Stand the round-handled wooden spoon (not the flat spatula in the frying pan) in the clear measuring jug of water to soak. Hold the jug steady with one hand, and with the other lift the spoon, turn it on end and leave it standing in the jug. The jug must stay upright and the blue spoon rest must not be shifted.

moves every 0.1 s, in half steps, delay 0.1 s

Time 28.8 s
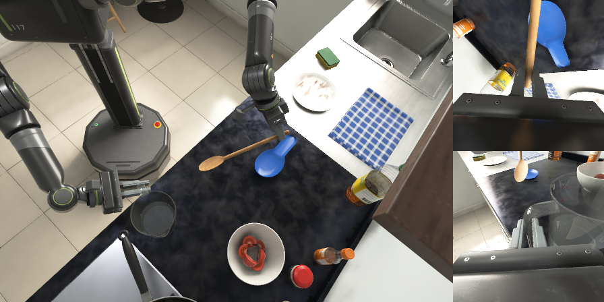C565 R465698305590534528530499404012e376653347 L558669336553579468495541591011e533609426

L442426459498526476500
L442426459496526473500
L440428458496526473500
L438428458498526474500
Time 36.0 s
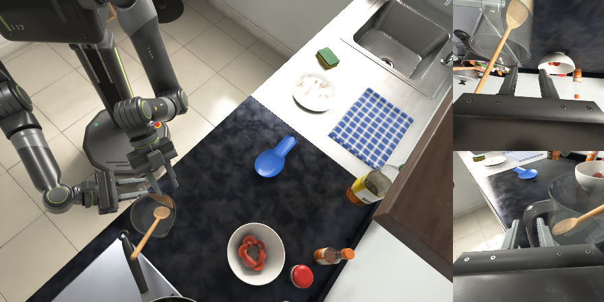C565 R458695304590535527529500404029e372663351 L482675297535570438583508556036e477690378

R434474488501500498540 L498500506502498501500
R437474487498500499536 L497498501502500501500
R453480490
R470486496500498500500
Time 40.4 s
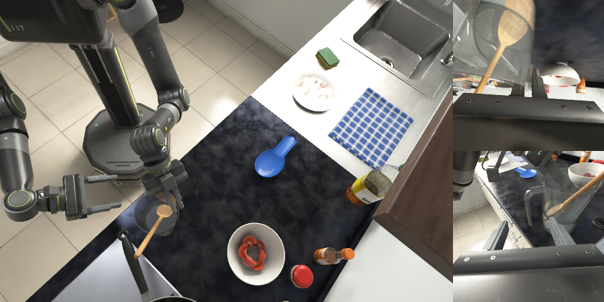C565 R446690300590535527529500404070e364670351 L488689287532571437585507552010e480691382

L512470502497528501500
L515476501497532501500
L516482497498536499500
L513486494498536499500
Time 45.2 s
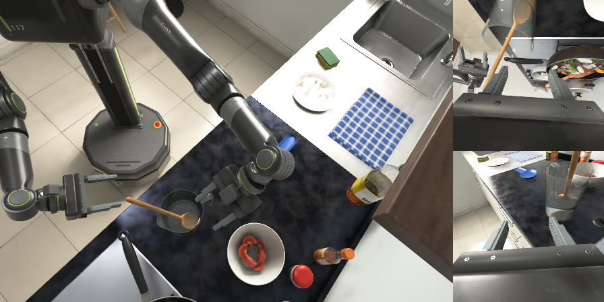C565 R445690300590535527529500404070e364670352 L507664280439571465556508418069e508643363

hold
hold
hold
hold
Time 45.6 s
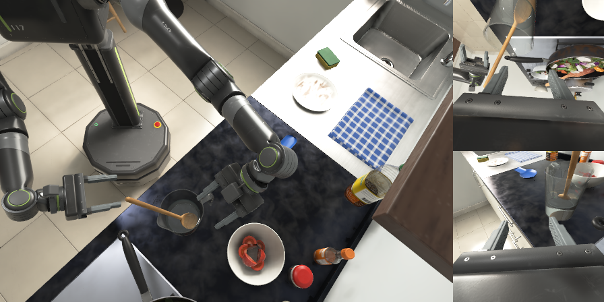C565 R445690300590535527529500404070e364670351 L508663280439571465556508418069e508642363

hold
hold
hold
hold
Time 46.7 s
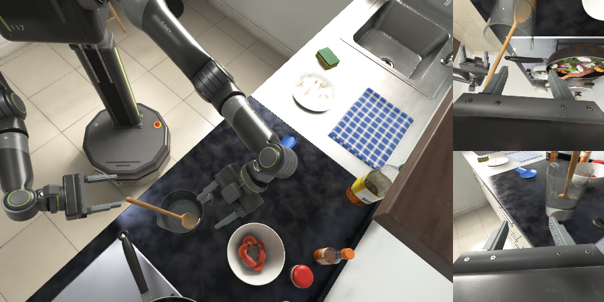C565 R446690300590535527529500404070e364670352 L508663280439571465556508418069e508642363

done
